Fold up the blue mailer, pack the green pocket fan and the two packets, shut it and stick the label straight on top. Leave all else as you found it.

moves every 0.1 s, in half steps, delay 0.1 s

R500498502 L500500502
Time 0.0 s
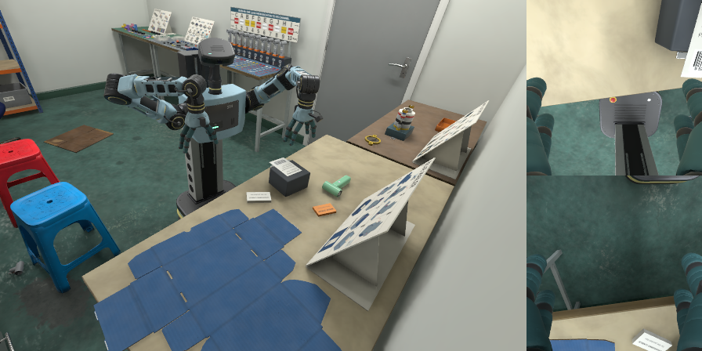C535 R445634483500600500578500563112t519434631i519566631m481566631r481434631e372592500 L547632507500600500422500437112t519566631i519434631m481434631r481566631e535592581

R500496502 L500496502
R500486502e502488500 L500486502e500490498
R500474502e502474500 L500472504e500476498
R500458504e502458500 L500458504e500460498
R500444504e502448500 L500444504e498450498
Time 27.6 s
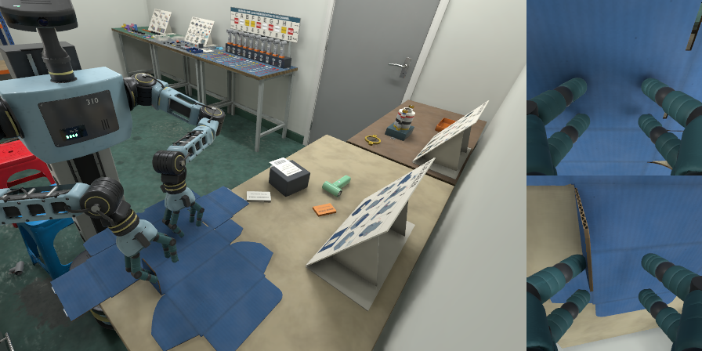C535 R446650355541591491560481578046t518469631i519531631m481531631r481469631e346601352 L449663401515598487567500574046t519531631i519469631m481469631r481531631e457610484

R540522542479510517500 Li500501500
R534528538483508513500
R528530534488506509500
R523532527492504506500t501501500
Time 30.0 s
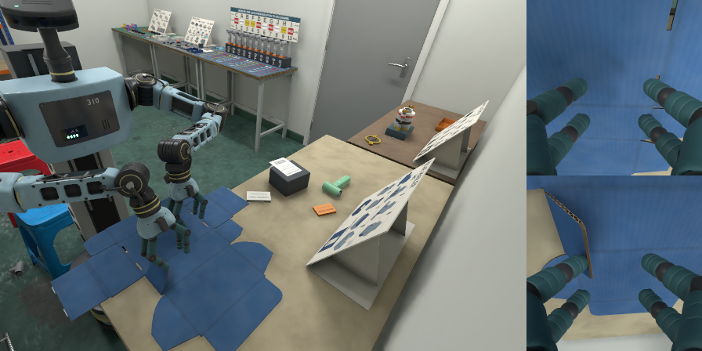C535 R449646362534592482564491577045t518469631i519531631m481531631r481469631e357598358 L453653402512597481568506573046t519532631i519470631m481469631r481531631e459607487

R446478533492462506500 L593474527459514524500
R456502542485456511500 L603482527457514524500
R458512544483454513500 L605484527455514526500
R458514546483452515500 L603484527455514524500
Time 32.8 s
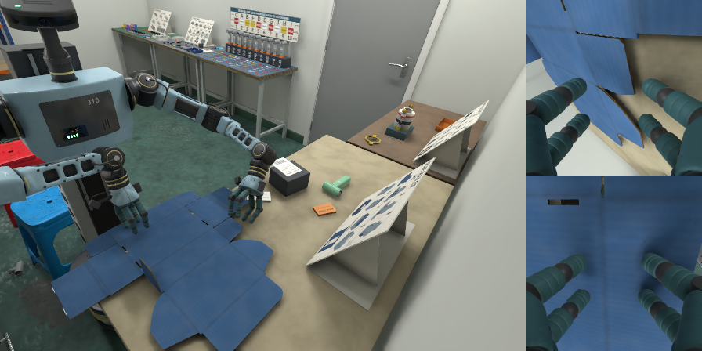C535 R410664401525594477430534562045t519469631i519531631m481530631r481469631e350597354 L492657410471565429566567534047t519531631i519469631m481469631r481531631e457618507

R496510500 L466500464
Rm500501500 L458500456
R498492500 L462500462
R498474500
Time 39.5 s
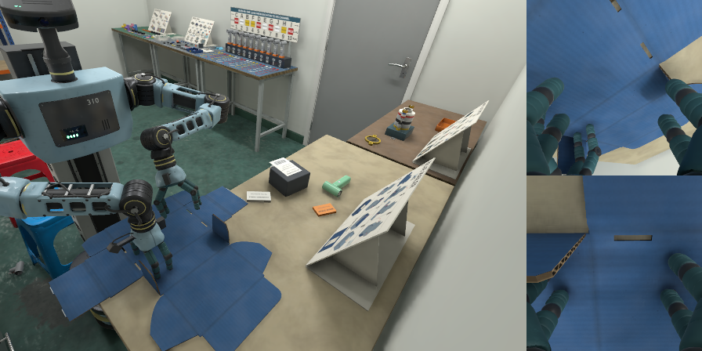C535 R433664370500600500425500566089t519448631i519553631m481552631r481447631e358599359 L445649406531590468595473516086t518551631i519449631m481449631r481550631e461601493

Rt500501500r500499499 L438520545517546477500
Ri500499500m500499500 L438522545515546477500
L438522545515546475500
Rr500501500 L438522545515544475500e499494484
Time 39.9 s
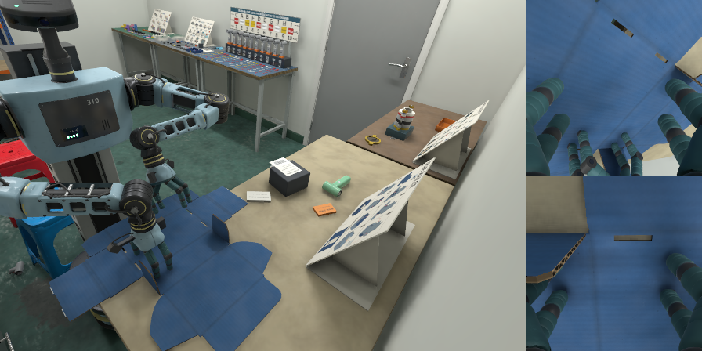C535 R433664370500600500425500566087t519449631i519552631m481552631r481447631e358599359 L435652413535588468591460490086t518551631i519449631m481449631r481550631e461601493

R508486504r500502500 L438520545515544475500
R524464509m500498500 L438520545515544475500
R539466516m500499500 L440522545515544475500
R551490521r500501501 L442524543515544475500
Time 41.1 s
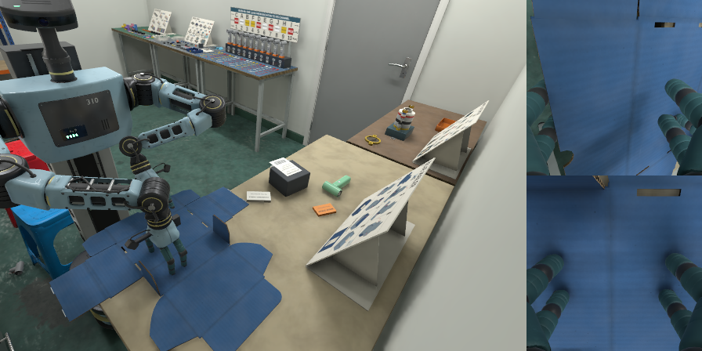C535 R442664374500600500425500566086t519449631i519551631m481551631r481448631e367599367 L423663421541583464562445444091t518551631i519445630m481444630r481550631e460601486

L515444483507500510500i500507501m500507502
R496510502500500500500i500499501m500500501 L521444479509498512500i500508502m500509502
Rr500502501 L527444473509498512500i500509502m500510502
Rt500500501 L532448468511498513500i500510502m500510502
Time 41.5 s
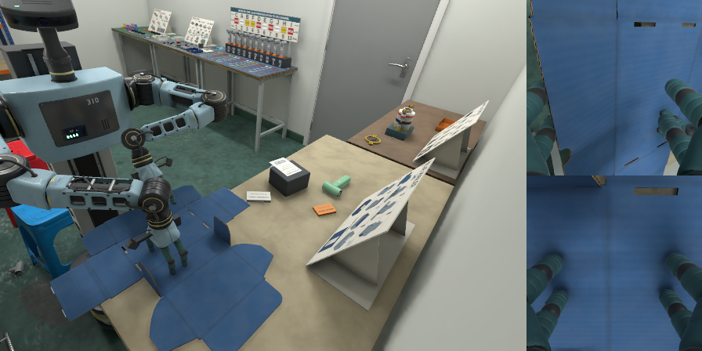C535 R442664374500600500425499566086t519449631i519551631m481551631r481447631e367599367 L425655419537587467565451441091t518551631i519444630m481444630r481551631e461596488

Rr500503500 L538456462511498515500i500510501m500510502
Rm500501500r500504500 L544464458513498517500m500509501
Rt500501500 L549474452515498519500m500508501
Rm500502500r500501500 L553484451515500519500
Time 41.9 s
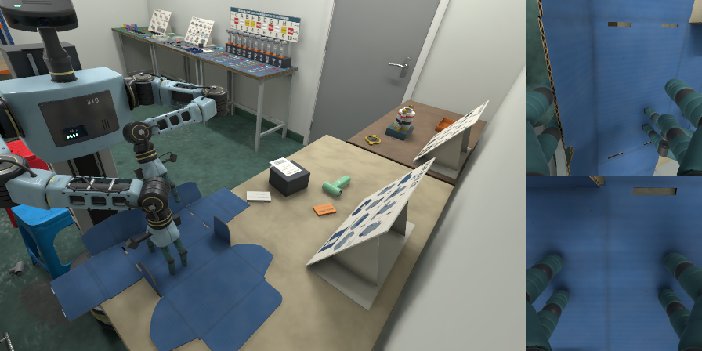C535 R442664374500600500425500566086t519448631i519551631m481550631r481449631e367599367 L430649415530592474568460439085t518551631i519450631m481449631r481551631e461592489

L553492451515500517500
Rt500501500 L553500453511500515500
Rr500499500 L548510454509500512500
Rm500502500 L546516458507500510500i500503501m500505501
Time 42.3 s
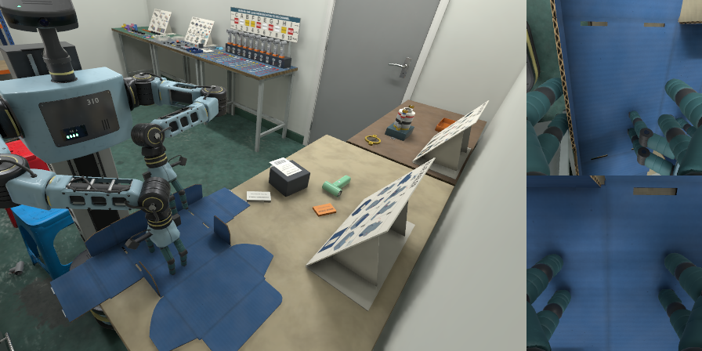C535 R442664374500600500425500566086t519449631i519551631m481550631r481450631e367599367 L438647408521596482572473436084t518551631i519451631m481451631r481551631e460592486

Ri500500499 L540520464506500508500m500504500
L536524468506500506500e493504478
L527524475i500503500
Rt500502500r500498500 L521522481502500502500
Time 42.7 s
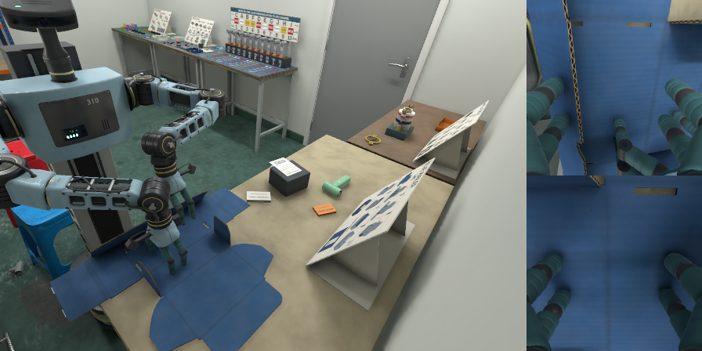C535 R442664374500600500425500566086t519449631i519551631m481550631r481450631e367599367 L444650402515598486573480435086t518551631i519450631m481450631r481551631e459593482

L515518487502498502500m500504500
hold
Ri500500501m500503500
Li500504501
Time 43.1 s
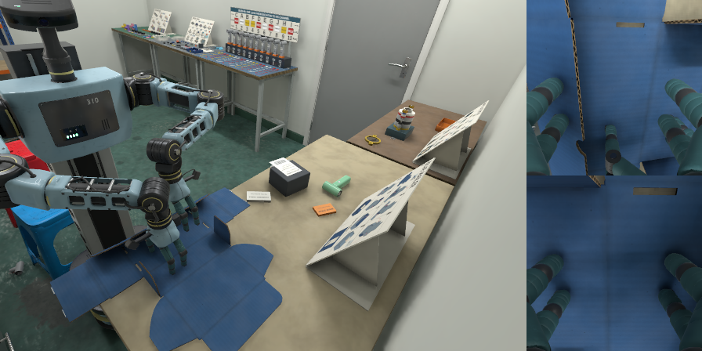C535 R442664374500600500425500566086t519449631i519551631m481550631r481449631e367599367 L447653400513598488574482435087t518551631i519449631m481448631r481551631e459594480

Lm500506501
Li500505501
Rt500501501 Lm500507502
Rm500504499r500498500 Li500506501
hold
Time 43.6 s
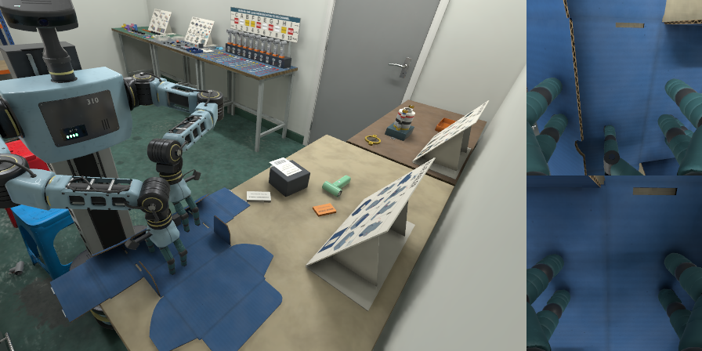C535 R442664374500600500425500566086t519449631i519551631m481550631r481449631e367599367 L447653400513599489574483435088t518551631i519448631m481448631r481551631e459594480

Rr500499500 L496496504496500496500
Rm500499500r500501500 L485486513494500494500i500506501m500508501
Ri500501500 L471462525492500492500i500506501
L458436538491500489500
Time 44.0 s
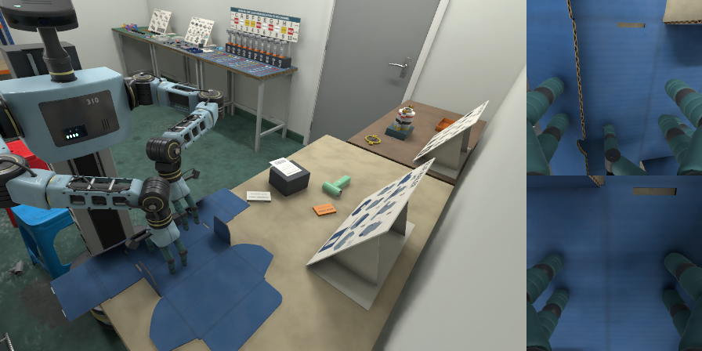C535 R442664374500600499425500566086t519449631i519551631m481553631r481448631e367599367 L446652400514598487573481435085t518551631i519450631m481450631r481551631e459594480

Rt500501500 L451418560489500487500
L452414586487500485500i500502500
R494496506 L458432608494500492500i500499500m500502501
R487474513m500498501 L470462625506500502500i500496499m500499500
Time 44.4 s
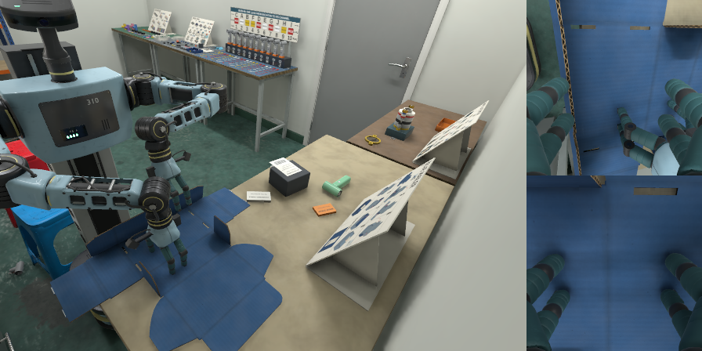C535 R442664374500600499425500566086t519450631i519551631m481552631r481449631e367599367 L440640409521596481572472436082t518551631i519453632m481454632r481551631e461589487

R470464537 L477488633515500515500m500496500
R453466562t500499500m500499500 L481504639521500521500m500495499
R438484581 L483510643525500525500e496504616
R433504587 L483512643525500525500i500499500
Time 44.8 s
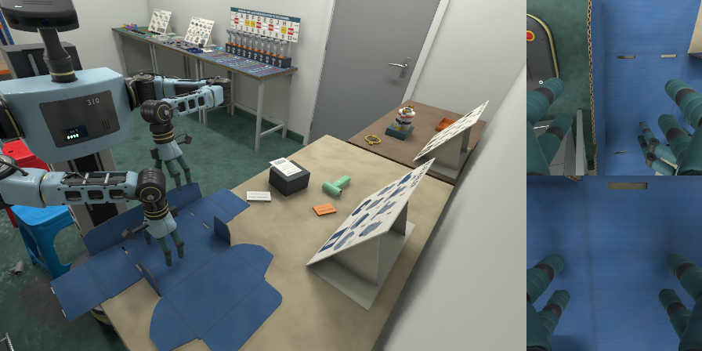C535 R438660379500600500425500566086t519450631i519552631m481551631r481449631e364597364 L436638429515598486573480435086t518551631i519450631m481451632r481551631e462588503

R444522569i500499500 L485514641527500527500
R464536544 L483514639527500527500
R481536521 L484512615523500521500
L488506575515500515500
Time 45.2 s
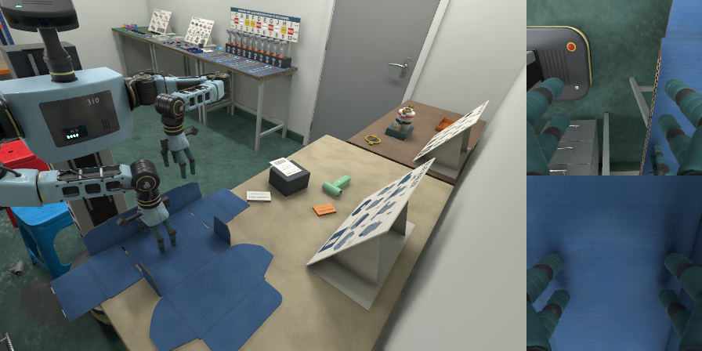C535 R431663389500600499425501566086t519449631i519551631m481551631r481449631e360598361 L434640450501600498575498434086t518551631i519449631m481449631r481551631e460589521

hold
hold
Rt500501500i500501500m500501500
Rm500502500
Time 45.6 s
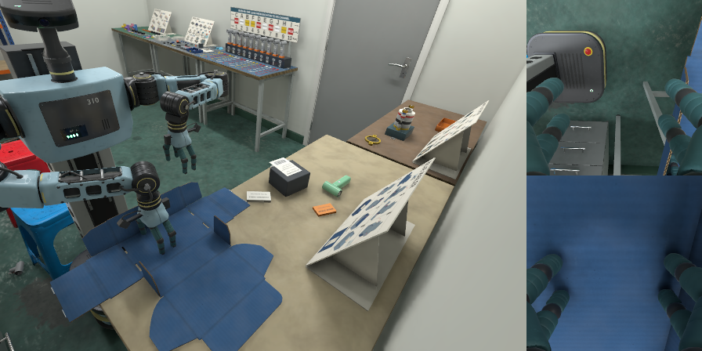C535 R430664390500600500425500566086t519448631i519550631m481550631r481448631e360599361 L433640457497600502575504434086t518551631i519449631m481449631r481551631e457590529

Li500502500m500501500r500499500
L502514500t500496500i500505500m500504500r500496500
Rt500502500 L510538499500504500500i500505500
L516558495t500496500i500505500m500504500r500495500
Ri500501500 L521568487t500496500i500505500m500504500r500495500
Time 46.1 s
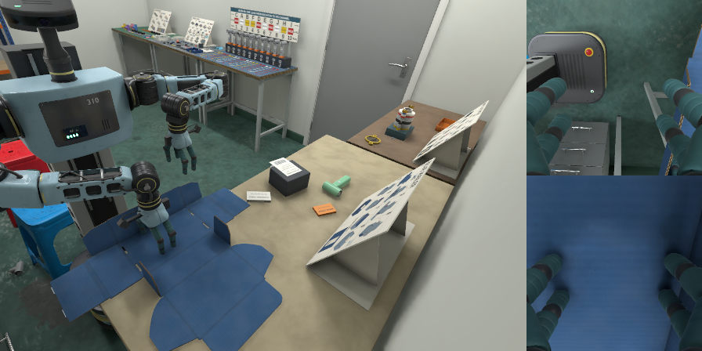C535 R430664390500600500425500566086t519448631i519551631m481550631r481449631e360599361 L434642457496600503574505433080t518549631i519452631m481452631r481548631e457591529

Rm500503500 L531556474498502496500t500496500i500505500m500504500r500495500
Rm500503501 L546538456494500492500t500496500i500505500m500505500r500495500
L559518443491500489500t500496500i500505500m500505500r500495500
Ri500501501r500501501 L565508439491500489500t500496500i500505500m500505500r500495500e512500463
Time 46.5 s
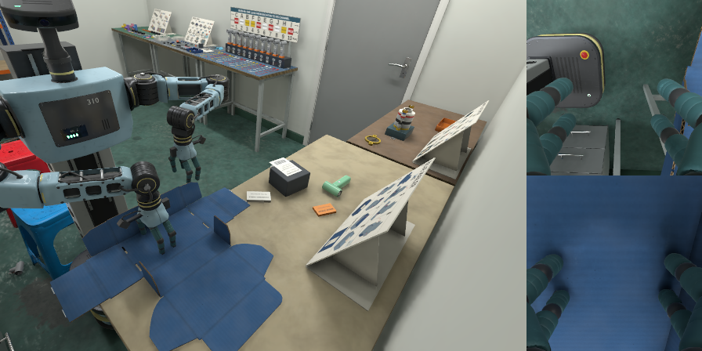C535 R430664390500600500425500566086t519449631i519551631m481550631r481449631e360599361 L438651454497600503573504432070t518544631i519458631m481456631r481543631e458594527

L561502437491500489500t500496500i500505500m500505500r500495500e512498459
L551502439491500489500t500496500i500505500m500505500r500495500e512496459
Rt500501501i500499500 L537500438491500489500t500495500i500505500m500505500r500495500
L523498437t500495500i500505500m500505500r500495500
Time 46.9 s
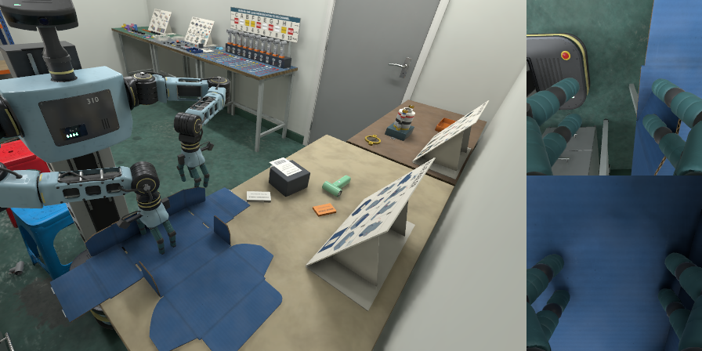C535 R430664390500600501425500566086t519449631i519552632m481550632r481449631e360599361 L448652445502600498573497432060t518539631i519463631m481462631r481534631e460594521

Ri500499499m500504499 L509498434t500495500i500505500m500505500r500495500
Rr500501500 L495498434t500495500i500505500m500505500r500495500
L477498435t500495500i500505500m500505500r500495500
L457498434t500495500i500505500m500505500r500495500
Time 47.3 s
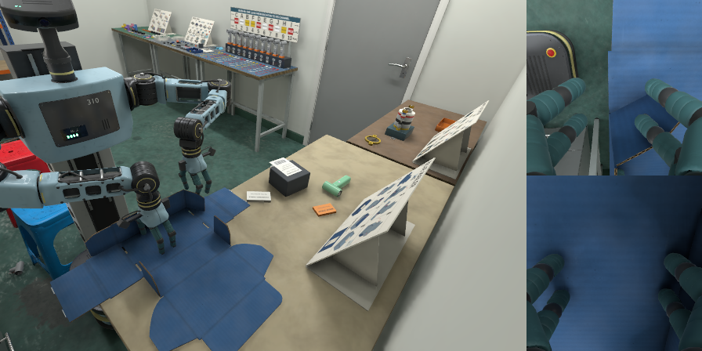C535 R430664390500600500425500566085t519449631i519550631m481550631r481449631e360599361 L451652435505600496573493432049t518533631i519468631m481467631r481527631e462594513

L453498443t500495500i500505500m500505500r500495500
L458498456t500494500i500505500m500505500r500495500
L468500468t500494500i500505500m500506500r500496500
L473500479t500494500i500505500m500501500r500501500
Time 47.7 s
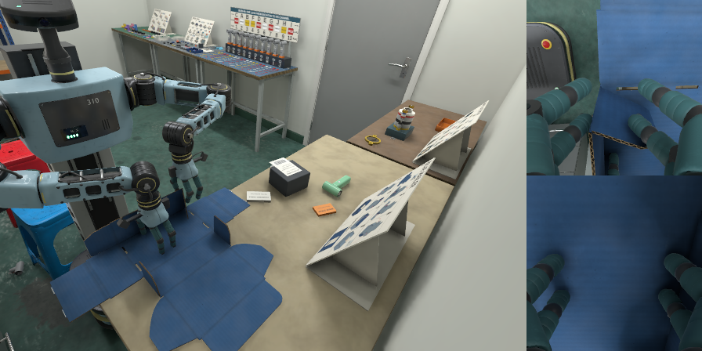C535 R430664390500600500425500566085t519450631i519550631m481551631r481449631e360599361 L445652426505600496573493432037t518527631i519474631m481472631r481521631e462594502

Rt500500499m500504500 L477500485t500494499i500505500
L479500487t500494499i500505500
L478500491t500495500i500505500
Rm500505499 L478498493t500496500i500501500
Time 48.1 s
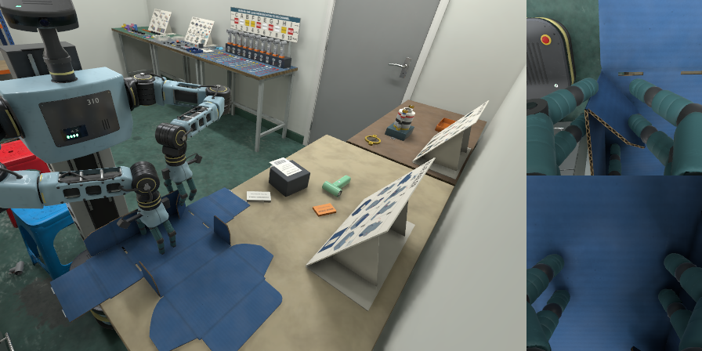C535 R430664390500600500425500566085t519450631i519550631m481551631r481449631e360599361 L442652423505600495573493432025t518519631i519479631m481473632r481522631e462595498

Rr500501500 L478498495t500496500
Rt500499501 L484498499t500495500
Ri500501501m500502500 L488500501
Rm500498501 L492500504t500496500
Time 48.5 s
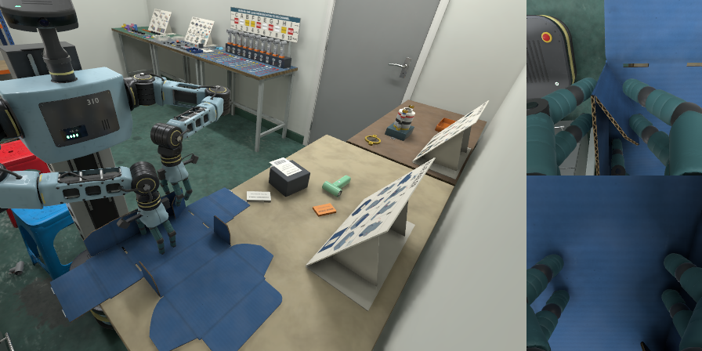C535 R430664390500600500425500566085t519449631i519550630m481554630r481448631e360599361 L439652423505600495573493432020t518514631i519478632m481473631r481522631e462595497

Rm500497501 Lt500495500
Rm500497500 Lt500495500
Ri500502500 Lt500495500
Rm500498500 Lt500499500i500503499m500503499r500499500
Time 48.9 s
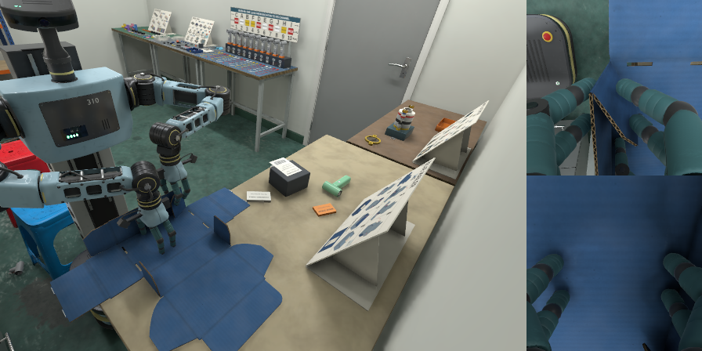C535 R430664390500600500425500566085t519449631i519550631m481553631r481449631e360599361 L438652423505600495573493432014t518508631i519478632m481473631r481522631e462595497

Ri500503500 Lt500497498i500510497m500509498r500492498
Lt500492496i500518494m500518495r500483495
Lt500487492i500525489m500524491r500476490
Lt500490494i500522490
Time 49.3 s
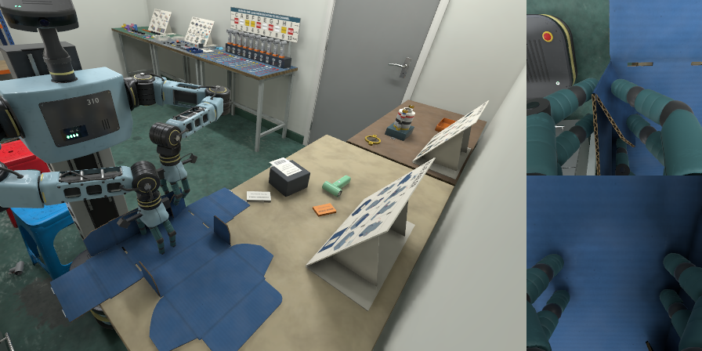C535 R430664390500600499425500566085t519449631i519550631m481552631r481449631e360599361 L438652423505600495573493432005t518503629i519483631m481481630r481517630e462595497

Lt500488494i500520491m500514495r500486494
Ri500503500 Lm500513495r500489495
Ri500504500 L500496498
L500496496
Rt500500499m500498500
Rm500499500
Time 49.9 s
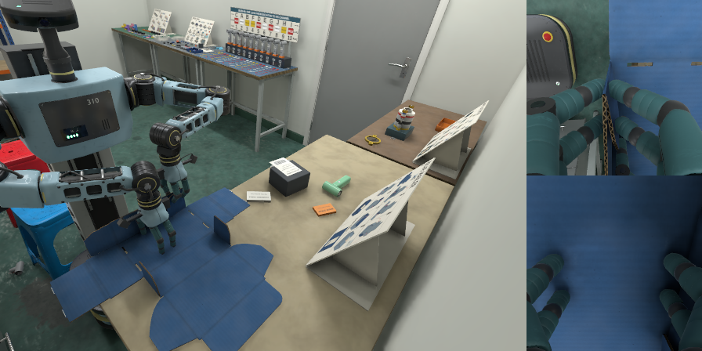C535 R430664390500600499425500566085t519449631i519550631m481552631r481449631e360599361 L438652423505600495573493432000t518501629i519487630m481487628r481507627e462595497

Ri500504500
Rt500499500i500504500r500500501
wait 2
Lt500492496i500514494m500509497r500492497
Lt500498499i500504499m500503499r500498499
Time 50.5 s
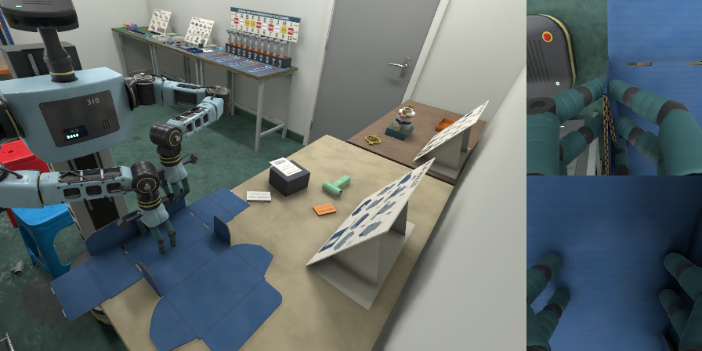C535 R430664390500600500425500566086t519448631i519550631m481551631r481449631e360599361 L438652423505600495573493432000t518502629i519486630m481486629r481508627e462595497

Ri500505500 Lt500501500i500499500m500499500r500501500
Rt500501500 Lt500503500i500497500m500497500r500503500
Rr500499500 Lt500507500i500495500m500495500r500506500
Lt500526501i500481500m500479501r500523502
Lt500532502i500465498m500462500r500541501
Ri500505499 Lt500537502i500459498m500458500r500553498
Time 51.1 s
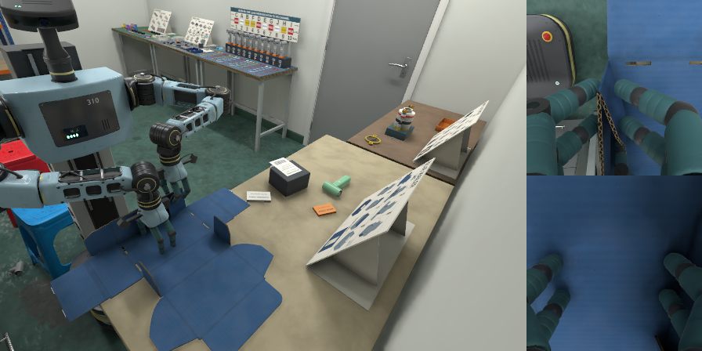C535 R430664390500600500425500566085t519449631i519551632m481551631r481449631e360599361 L438652423505600495573493432017t518512630i519479631m481479630r481516628e462595497

Lt500526500i500476499m500476500r500531499
Li500494500m500494500r500511500
Li500503501m500505501r500495502
Lr500492502
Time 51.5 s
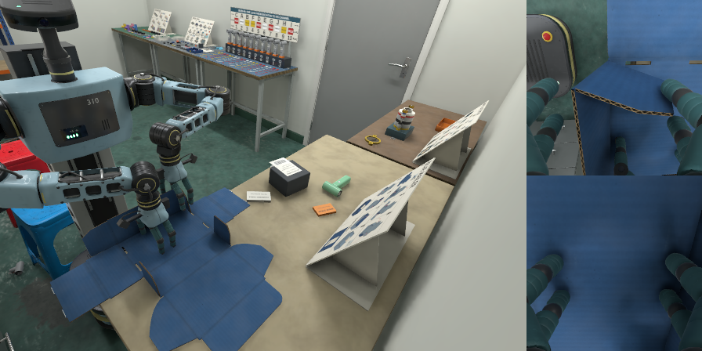C535 R430664390500600500425500566087t519449631i519552631m481551631r481449631e360599361 L438652423505600495573493432088t518549631i519445630m481444631r481559629e462595497

hold
Ri500502500 L500500498m500502500
R498502500m500500501 L502496498
R498470500i500501500 L506486498
